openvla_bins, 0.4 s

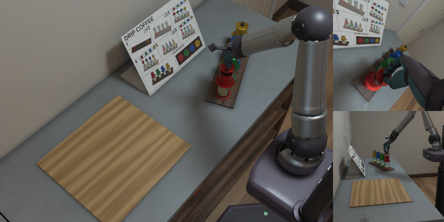R 254 -192 1543, -1 60 80, 5 -80 60, 7, tips 15 35 124, 24 57 126, 6 57 125, -10 43 56, -22 42 51. Base. Camera 2180, 0 -60 -80

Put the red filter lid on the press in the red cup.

128 129 129 128 128 128 0 128 128 128 128 128 128 128 128 128 128 128 128 128 128 128 128 128 128
